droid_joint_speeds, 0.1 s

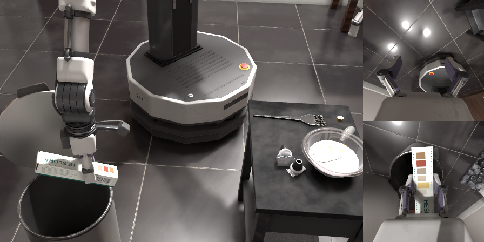R joints 101 56 59 -14 -35 -106, 442 -722 471, 3 -3 -100, 88 -47 4, 41. L joints 118 0 96 0 -21 0, 563 248 558, 0 0 -100, 0 -100 0, 96. Torso joints 400. Camera 1069 -966 1197, -57 49 -66, 65 76 0

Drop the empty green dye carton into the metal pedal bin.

[-0.89, -0.18, -0.47, 0.73, 0.17, -0.81, 0.58, 0.00, 0.00, 0.00, 0.00, 0.00, 0.00, 0.00, 0.000]
